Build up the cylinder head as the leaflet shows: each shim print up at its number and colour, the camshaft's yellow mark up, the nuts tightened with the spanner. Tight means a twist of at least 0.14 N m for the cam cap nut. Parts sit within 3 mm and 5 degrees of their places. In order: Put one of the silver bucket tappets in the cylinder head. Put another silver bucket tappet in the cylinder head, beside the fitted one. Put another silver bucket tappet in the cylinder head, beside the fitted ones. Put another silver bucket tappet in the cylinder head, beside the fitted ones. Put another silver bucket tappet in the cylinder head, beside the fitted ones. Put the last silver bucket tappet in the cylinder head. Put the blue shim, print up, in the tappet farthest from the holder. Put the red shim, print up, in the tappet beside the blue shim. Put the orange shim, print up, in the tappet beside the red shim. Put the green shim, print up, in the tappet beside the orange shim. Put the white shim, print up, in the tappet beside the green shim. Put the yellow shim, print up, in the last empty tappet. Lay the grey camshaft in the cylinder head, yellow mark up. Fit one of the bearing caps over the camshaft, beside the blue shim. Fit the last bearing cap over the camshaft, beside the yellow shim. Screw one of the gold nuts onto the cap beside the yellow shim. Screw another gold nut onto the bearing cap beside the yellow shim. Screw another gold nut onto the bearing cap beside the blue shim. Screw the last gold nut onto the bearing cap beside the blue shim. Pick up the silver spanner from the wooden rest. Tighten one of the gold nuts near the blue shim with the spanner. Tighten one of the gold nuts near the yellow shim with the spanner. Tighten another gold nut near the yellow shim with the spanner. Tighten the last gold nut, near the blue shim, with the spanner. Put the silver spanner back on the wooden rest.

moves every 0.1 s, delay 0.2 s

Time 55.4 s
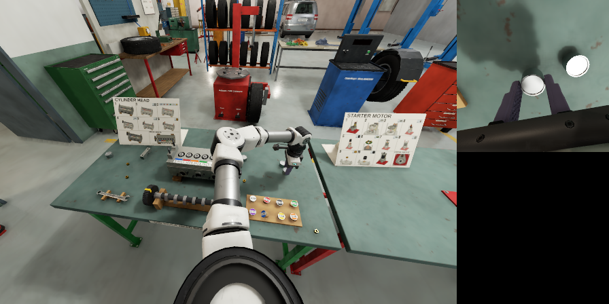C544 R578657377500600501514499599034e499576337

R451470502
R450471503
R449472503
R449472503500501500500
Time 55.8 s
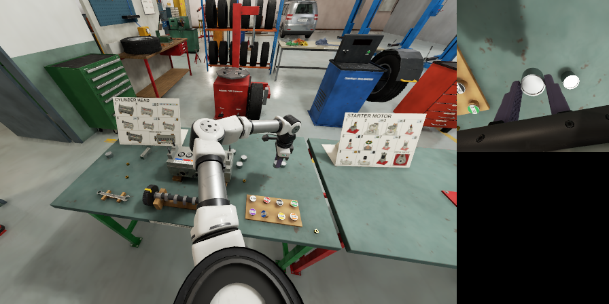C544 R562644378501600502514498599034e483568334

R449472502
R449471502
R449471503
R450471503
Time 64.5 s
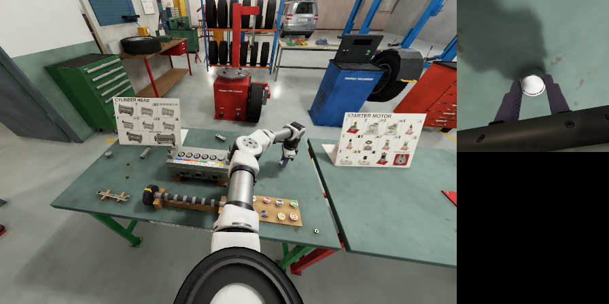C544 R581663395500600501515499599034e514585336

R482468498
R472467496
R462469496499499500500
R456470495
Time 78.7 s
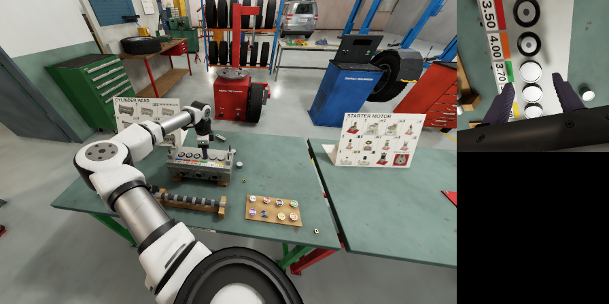C544 R475632387499600502493498600057e436564304

R518483503500463500500
R518483503500463500500
R518483503500464500500
R518485503500464500500
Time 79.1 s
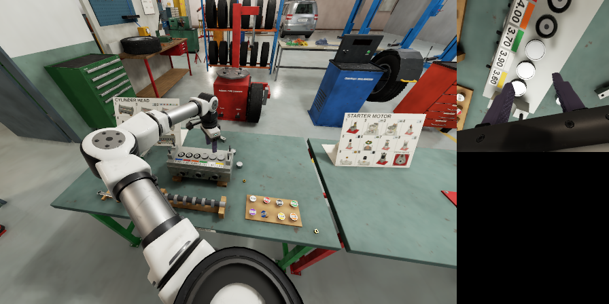C544 R484624388498600500439499579057e441556308

R518487503500464500500
R518491504500463500500
R519494503500463500500
R518498503500463500500
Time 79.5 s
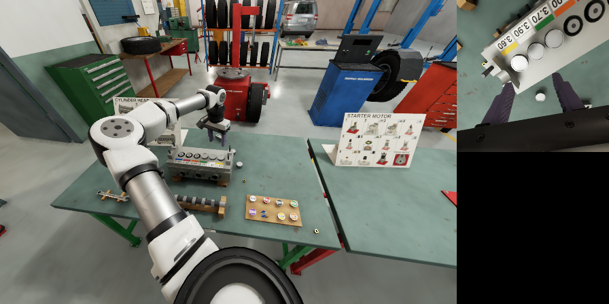C544 R490619389498600500410499544057e445552310

R518499503500464500500e509503509
R518500504500464500500e509505509
R518500504500464500500
R518500503500463500500
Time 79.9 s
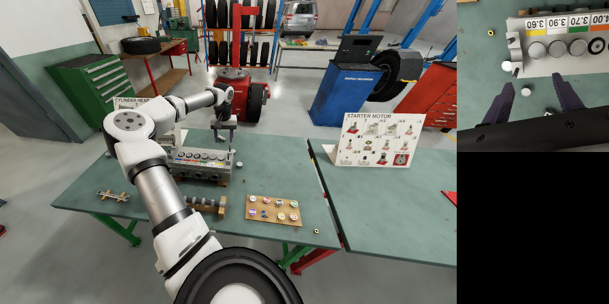C544 R499618390499600499401499486057e451551314

R519500503500463500500
R518501503500464500500
R518503503500464500500e509506509
R517512503500465500500e507513510
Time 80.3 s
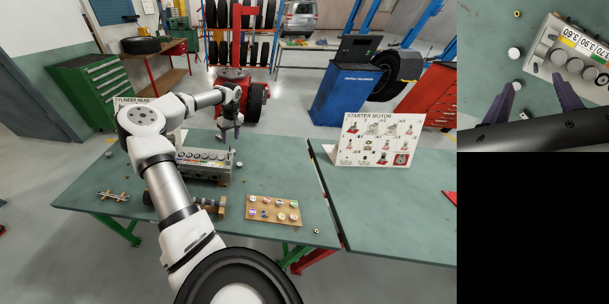C544 R506618391500600498418499443057e455549317

R517523503500466500500
R515535503500471500500
R512545502500476500500
R509552502500481500500
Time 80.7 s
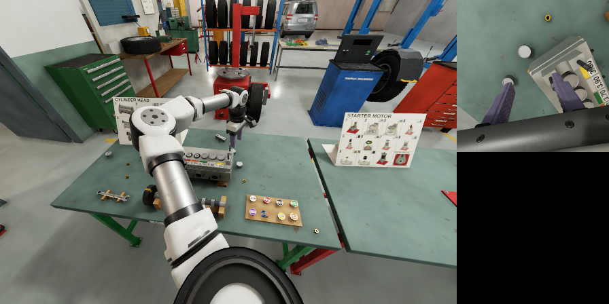C544 R513625393500600499455499411057e459552320

R507552501500484500500
R505547501500489500500
R504540501500492500500
R502530501
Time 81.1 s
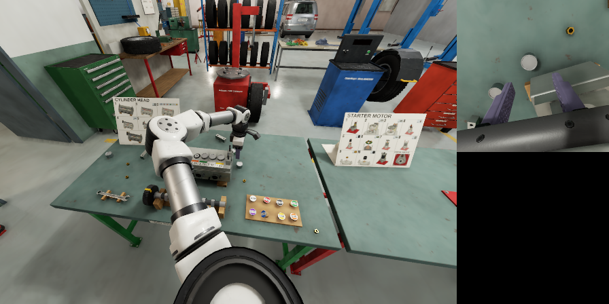C544 R517648393501600498482498402057e462563325

R501520500500498500500
R500509500
R500502500
hold
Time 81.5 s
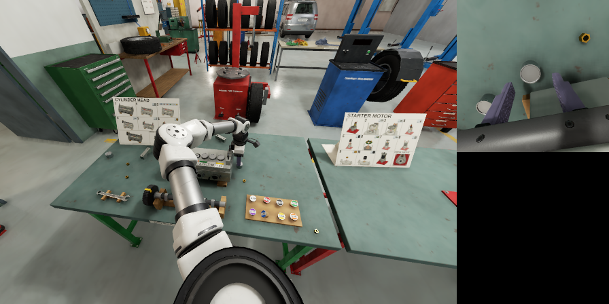C544 R518657393501600498486498401057e464568327

hold
R501504501502500500492
R502509501502501501500
R502514501502501501500
R502515501502500501500
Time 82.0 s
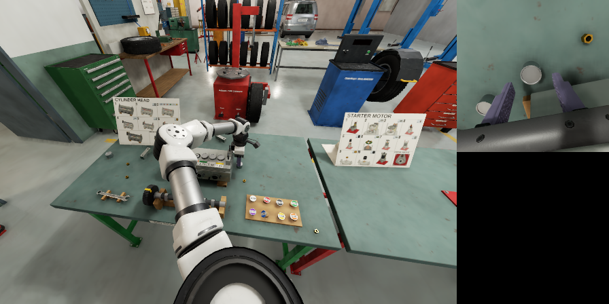C544 R518659394500600500485500401057e464569327

R501513501
R500509500
R500505500
hold
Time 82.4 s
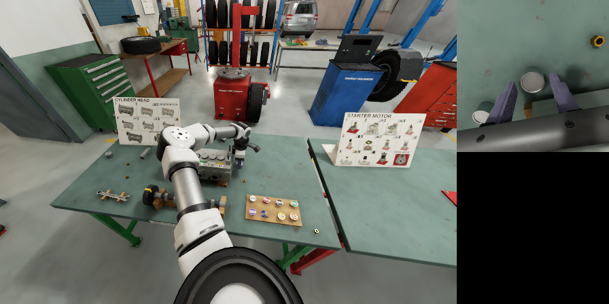C544 R518664394500600502486501401049e465571328

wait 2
R500500500500500500460
R500500500500500500460
R500500500500500500460
R500500500500500500460
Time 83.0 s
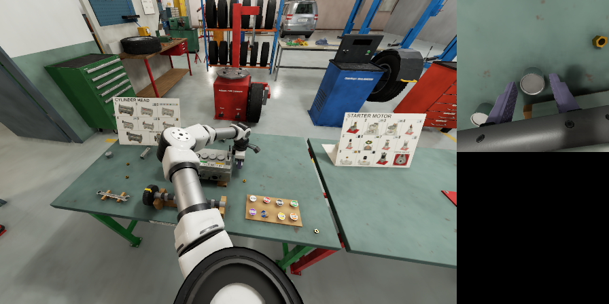C544 R518665394500600502485502401049e465572328

hold
hold
R500496500
R500489500
R499479500
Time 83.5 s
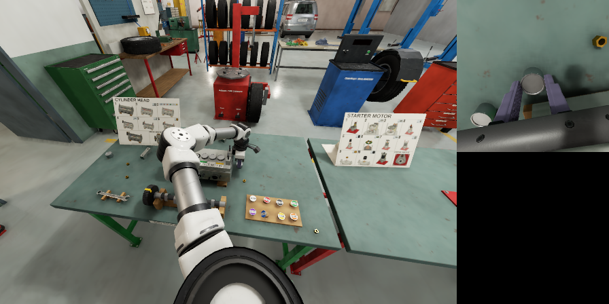C544 R518665394500600502486501401034e465571328

R498469500
R497459500
R495452500
R494448499
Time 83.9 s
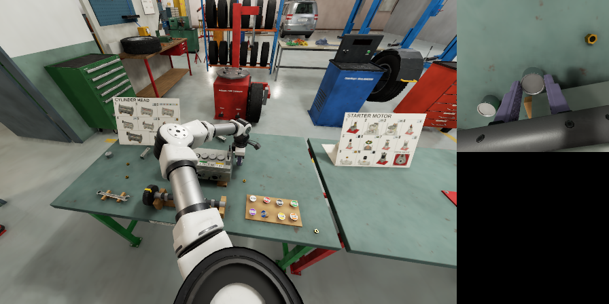C544 R518657394500600502485502401034e464567327

R492446498
R489446498
R486448498e491479488
R479454498e485492488
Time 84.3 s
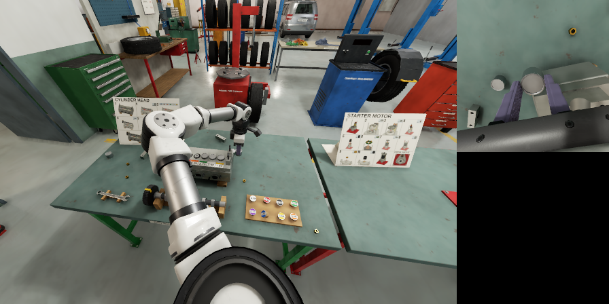C544 R515636394499600502486502401034e461555323

R471464497e481496486
R462479495
R455493494
R451506494
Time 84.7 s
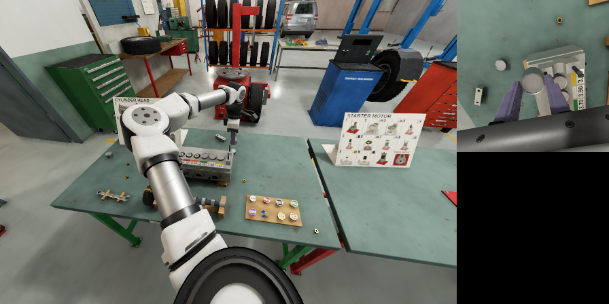C544 R505615393500600502486502401034e453549315

R449515494
R449520493
R449522493
R452522494
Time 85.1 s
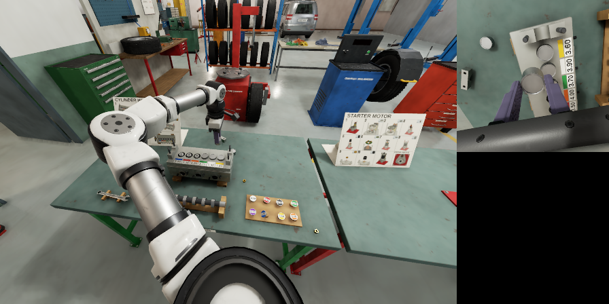C544 R484618390499600502486501401034e443551307

R457522495
R468521496
R480516498
R490511498
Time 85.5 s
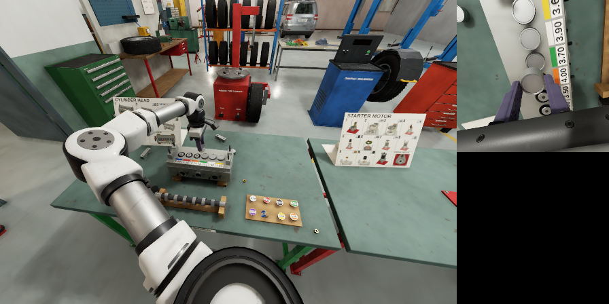C544 R466628388500600501486501401034e436556302

hold
hold
hold
hold
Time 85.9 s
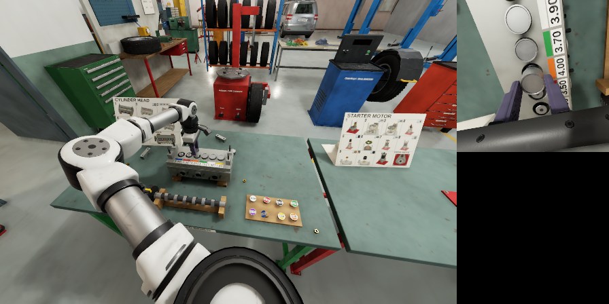C544 R462632387499600502486501401034e434558301

R502504501499501500500
R502507501498501499500
R502508501
R500505500
R500505500
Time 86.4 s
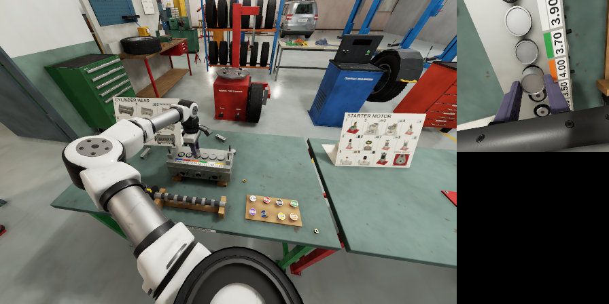C544 R462634388500600500485500401034e435559302

R500506500
R500509500
R501510500
R501512500
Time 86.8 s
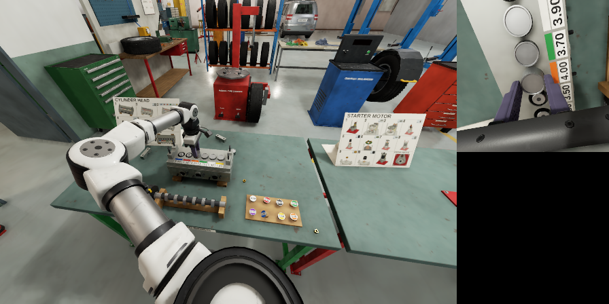C544 R462635388500600500485500401034e435560302

R501508500
hold
hold
R501502500500500500516
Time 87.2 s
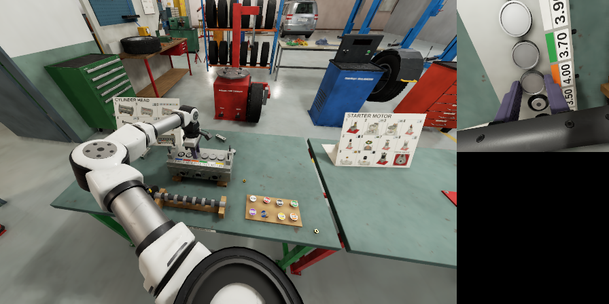C544 R462639388500600500485500401034e435562303

hold
hold
hold
hold
hold
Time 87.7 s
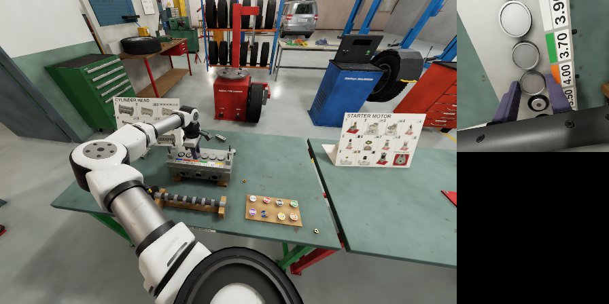C544 R462640388500600500485500401050e435562303

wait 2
R501493500
R503485500500500500508
R511478500
R521476500
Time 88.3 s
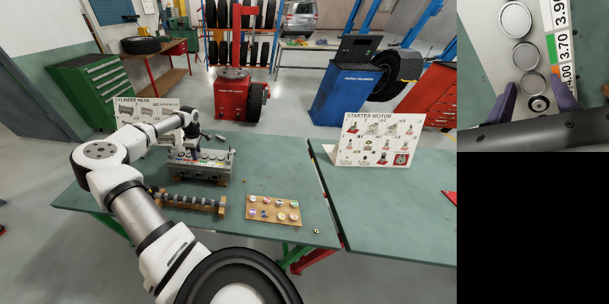C544 R463638388500600500485500401050e435561302

R535476499
R545477499
R550479498
R553480499
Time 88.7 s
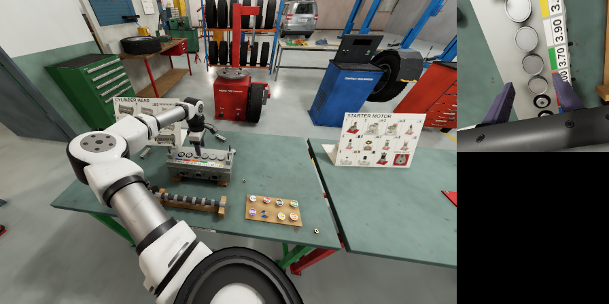C544 R471629387500600500485500401058e438556304

R554482499
R554486499
R554495498
R554503498
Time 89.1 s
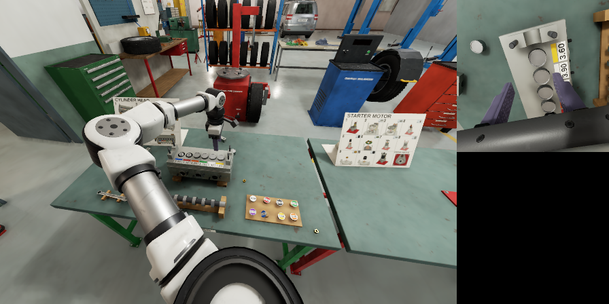C544 R495620387500600500485500401058e448549311

R554512499e525508521
R553518499
R552521499
R552522499
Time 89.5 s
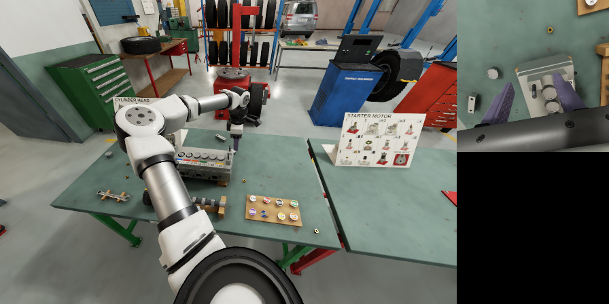C544 R515621386500600500485500401058e456550318

R552522499
R552523498
R552523498
R552523499
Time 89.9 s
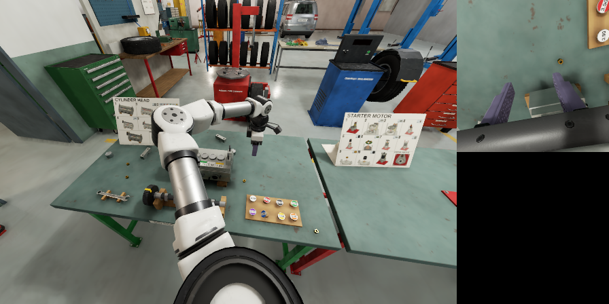C544 R537630385500600500485500401058e469555326

R552522499
R553522498
R552522499
R552522499
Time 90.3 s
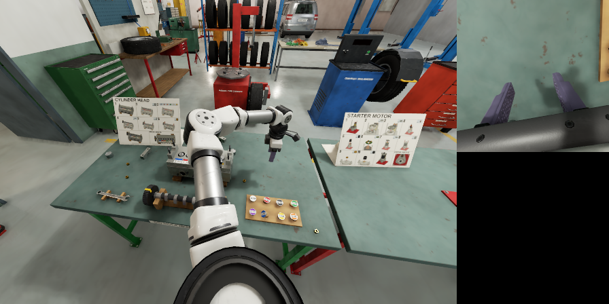C544 R559640384500600500485500401058e486562333

R551522499
R549521499
R540517499
R530513499
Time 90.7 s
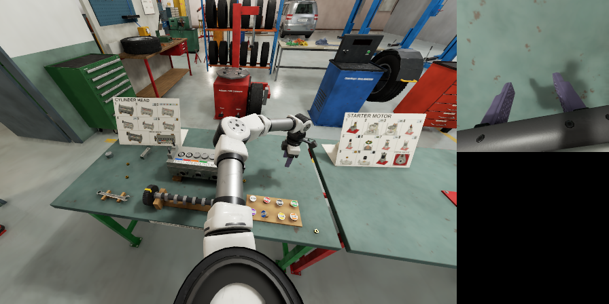C544 R583650383500600499485499401058e511572336

R516506500
hold
hold
R499500500
